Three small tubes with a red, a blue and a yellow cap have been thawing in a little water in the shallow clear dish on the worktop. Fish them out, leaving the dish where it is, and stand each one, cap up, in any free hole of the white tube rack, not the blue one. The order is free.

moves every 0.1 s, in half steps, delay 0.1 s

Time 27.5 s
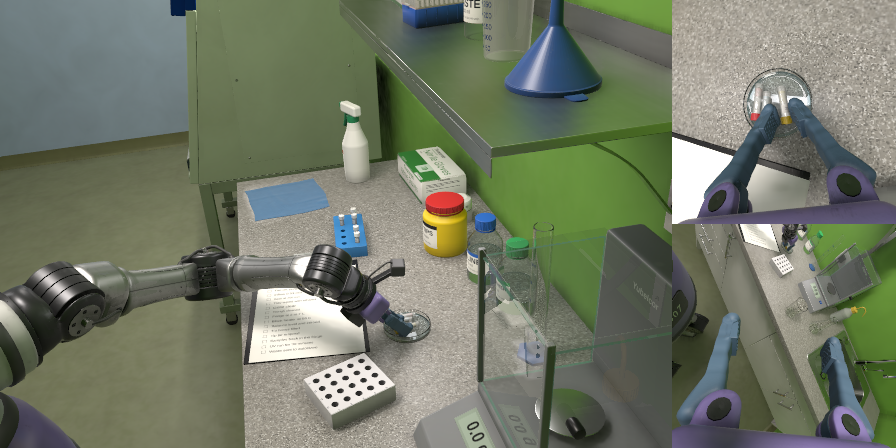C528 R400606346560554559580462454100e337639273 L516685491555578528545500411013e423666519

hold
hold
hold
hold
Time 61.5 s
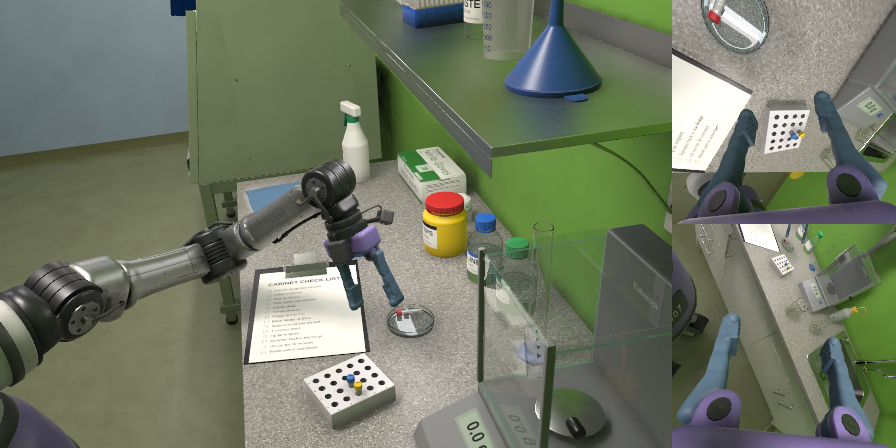C528 R400606346560554559580462454100e337639273 L505660477529592475574462445072e430655520

L523508536523522486500
L521510536523522486500
L521512534526522484500
L519516532526522484500
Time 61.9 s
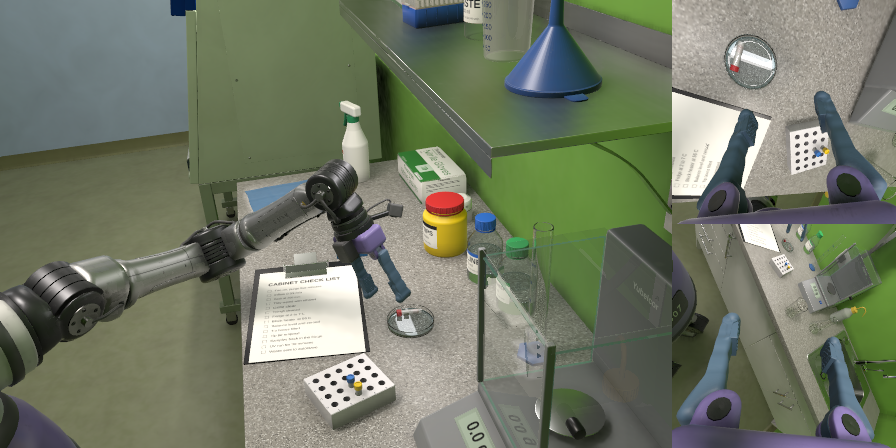C528 R400606346560554559580462454100e337639273 L510662485536592487559466427072e429655520

L517518530523522486500
L517518528523522486500
L516520524523522486500
L514520519524522484500
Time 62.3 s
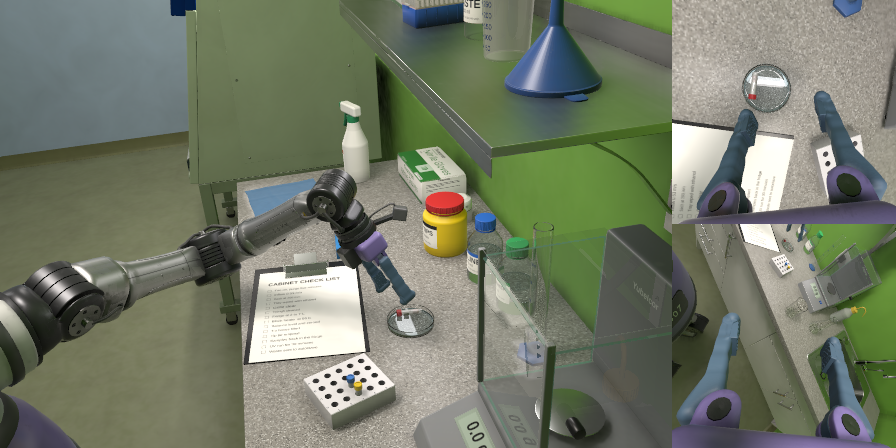C528 R400606346560554559580462454100e337639273 L514666491545589497542476413072e426657521

L512522519524522484500
L509524515523522486500
L507526511523520486500
L505522507521518488500
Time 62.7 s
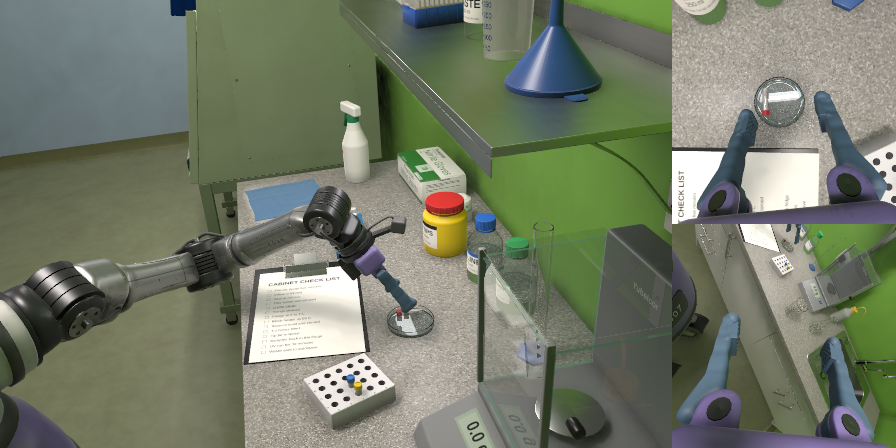C528 R400606346560554559580462454100e337639273 L516671495554584504524489404072e422661522

L502518504517516490500
L500514500511512493500
L500510500506506497500
L502504500504502498500
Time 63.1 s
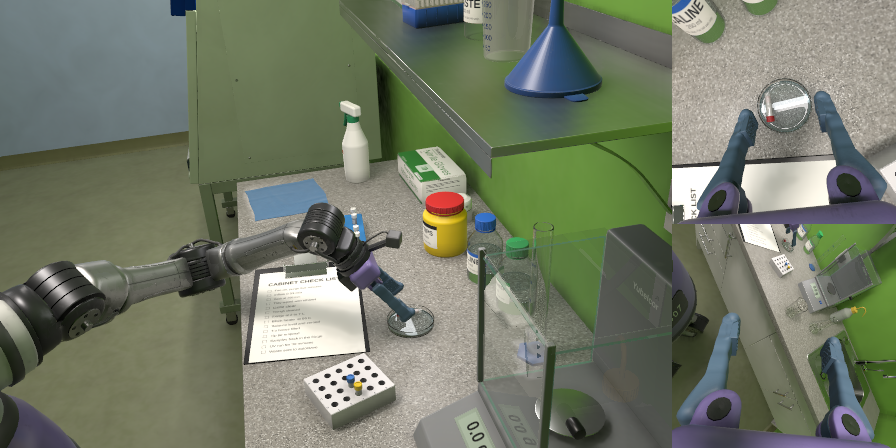C528 R400606346560554559580462454100e337639273 L517675496560579507513499401072e418665523

L500502500502502498500
hold
hold
hold
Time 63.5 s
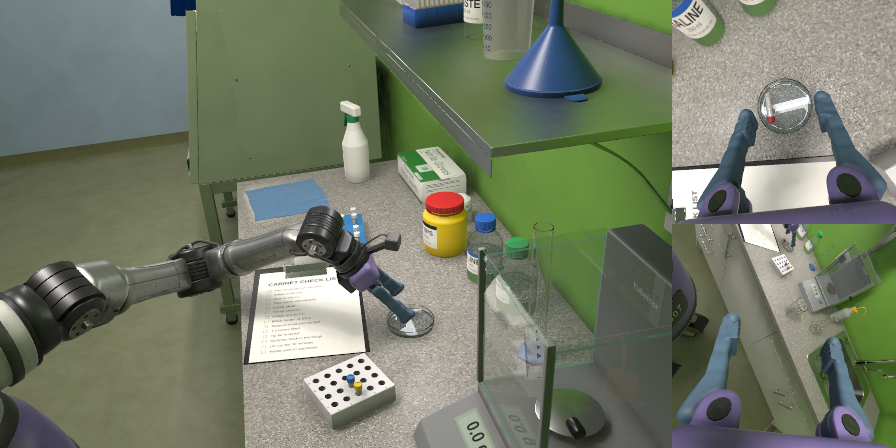C528 R400606346560554559580462454100e337639273 L517675496561579508512500401072e417665523

hold
hold
L513514493500504500500
L523526486500508500500e508486503
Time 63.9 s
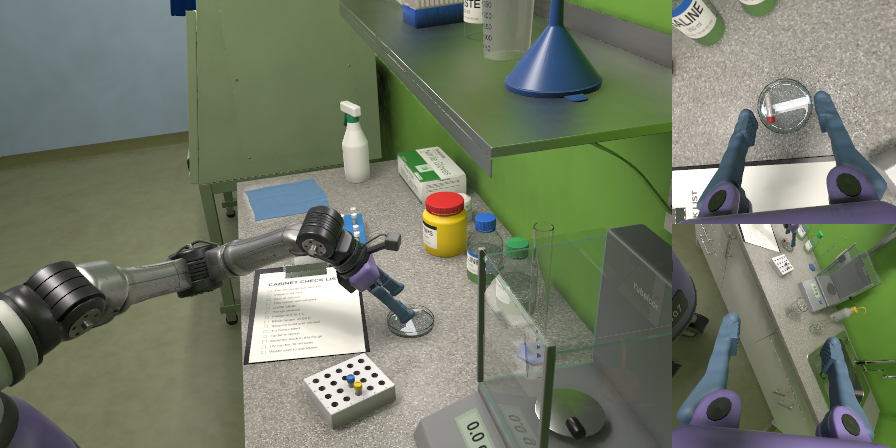C528 R400606346560554559580462454100e337639273 L517675495561579507512500401072e417665523

L523526486500508500500e510486501
L519522490500506500500
L511516493500504500500
L502512496
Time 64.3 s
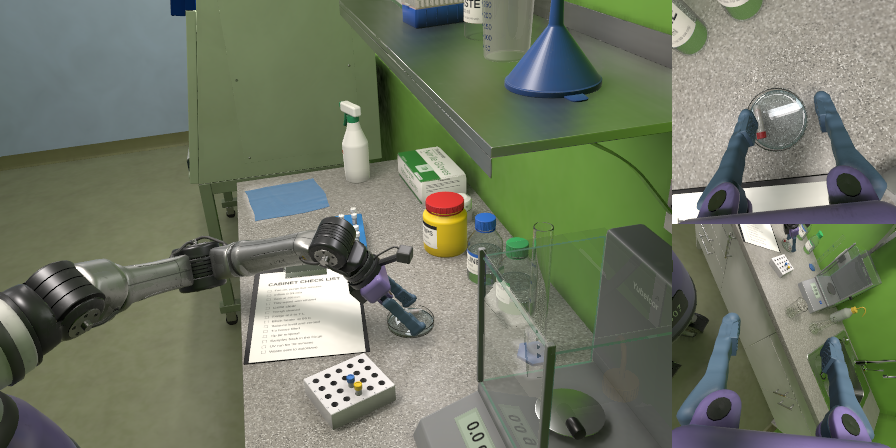C528 R400606346560554559580462454100e337638273 L522681493561579504507500400072e419663523

L500506498
L500504498
L501504490
L500504482
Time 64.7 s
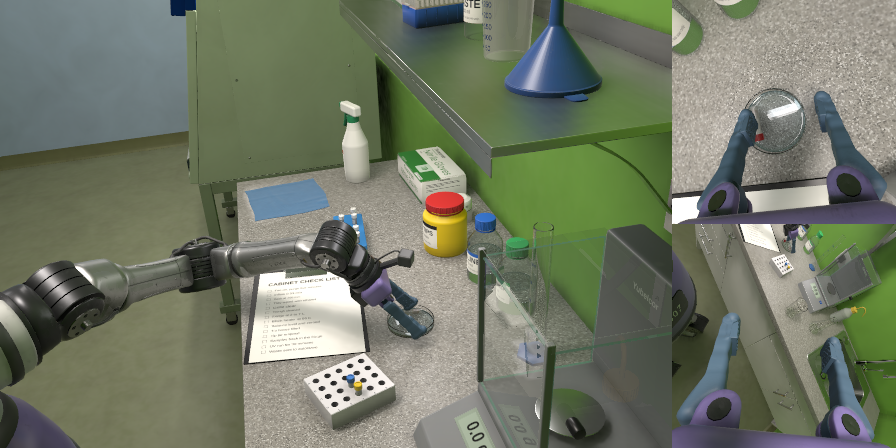C528 R400606346560554559580462454100e337638273 L522682492562579504506500400073e419663523

L500506480
L502504482
L501496488
L500486496
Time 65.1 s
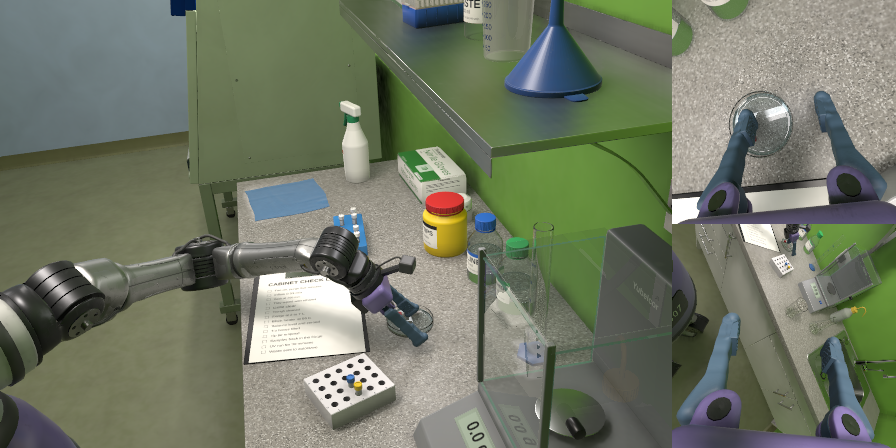C528 R400606346560554559580462454100e337639273 L522683488561579504506501400072e420662523

L499490508
L501496516
L499506514
L500510504
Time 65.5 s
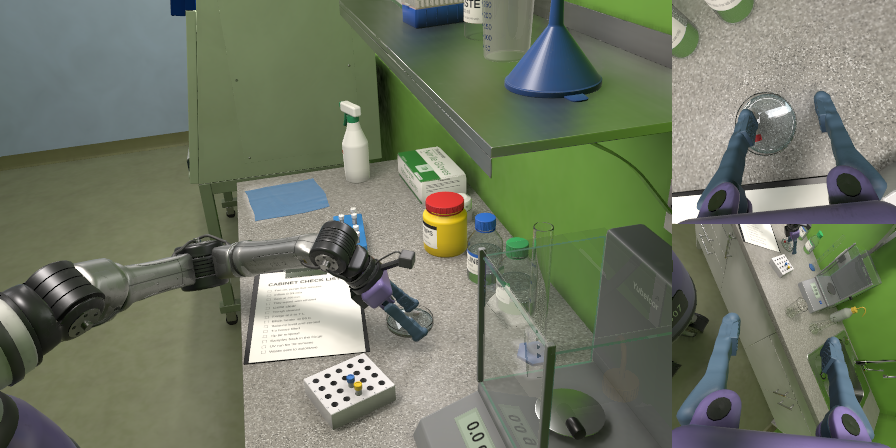C528 R400606346560554559580462454100e337638273 L522681490561579504506500400072e420662523

hold
L500502496
L501502490
L501502484
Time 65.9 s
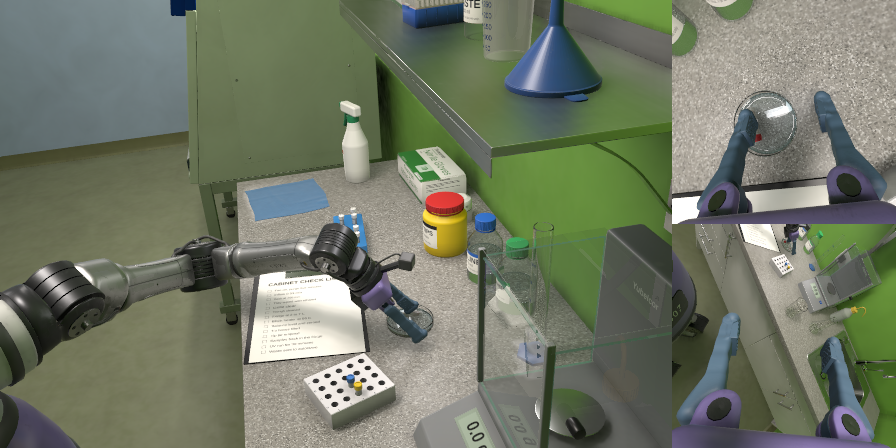C528 R400606346560554559580462454100e337638273 L522682489561579504506500400072e420662523

L502504480
L502502480
L501496486
L498486500
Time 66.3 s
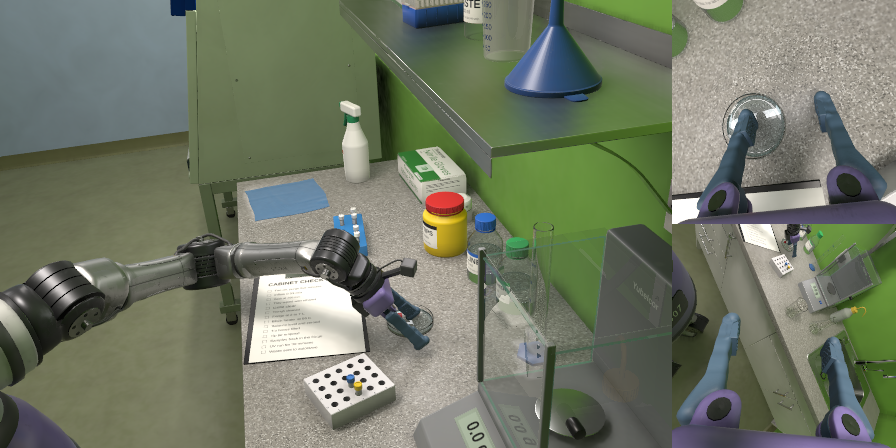C528 R400606346560554559580462454100e337638273 L522682486561579504506500400072e422661522

L483480529500494500500
L469478553500488500500
L469486547500490500500
L481494530500494500500
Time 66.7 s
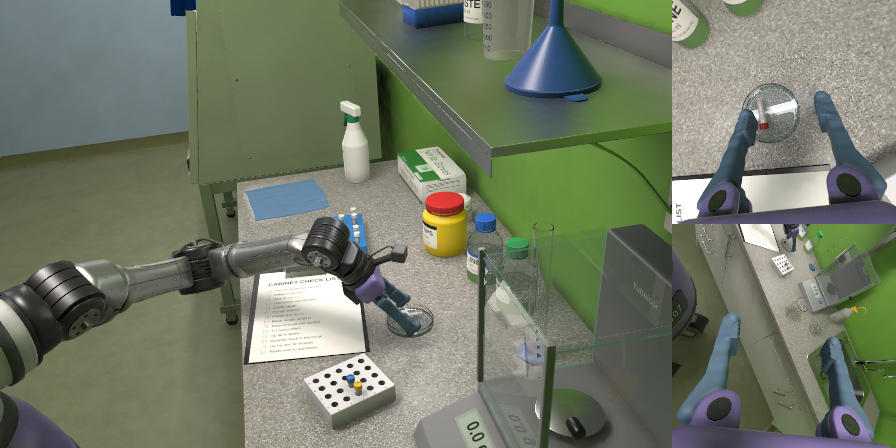C528 R400606346560554559580462454100e337638273 L518678493561579507512500401072e419664523

L493498515500496500500
hold
hold
L500500500
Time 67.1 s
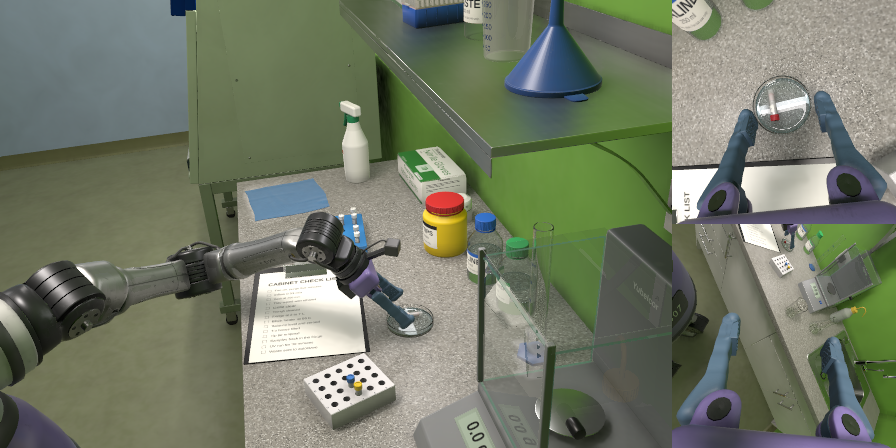C528 R400606346560554559580462454100e337638273 L516678495561579508514500401072e416666523

hold
hold
hold
L502504504500500500460
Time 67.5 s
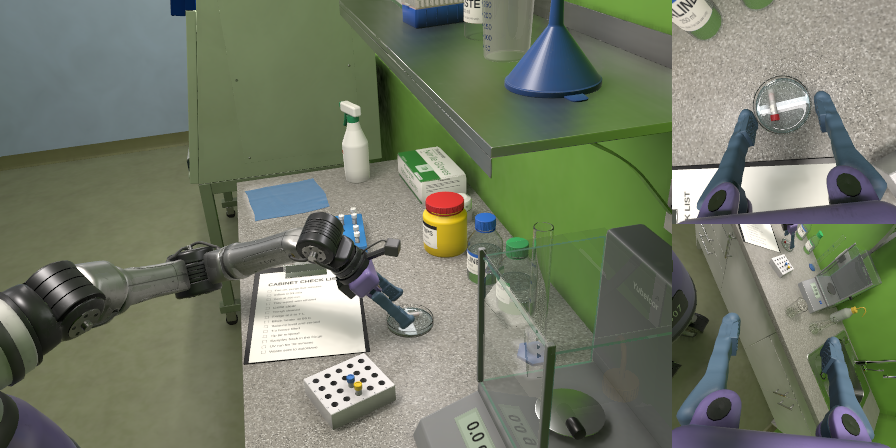C528 R400606346560554559580462454100e337638273 L516678495561579508514500401072e416666523

L503506510500502500460
L503508512500502500460
L503508510500502500460
L503508508500504500478
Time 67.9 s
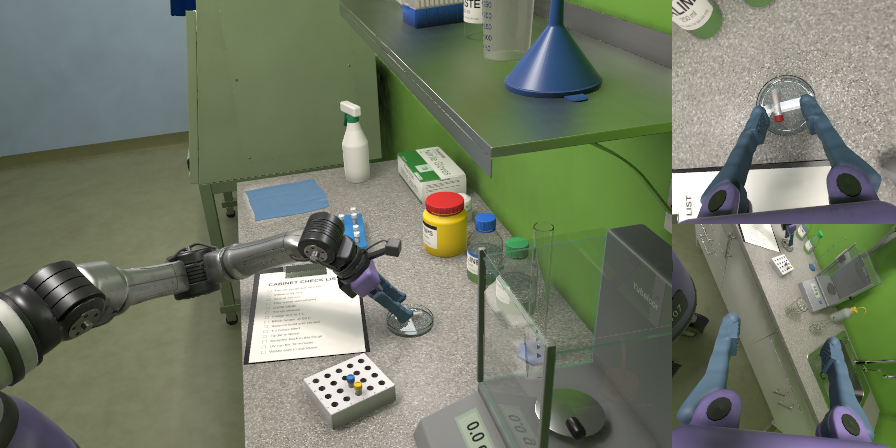C528 R400606346560554559580462454100e337638273 L517679497561579508513500401033e415666523

L501508508
L501506508500502500500
L501506506
L504510504
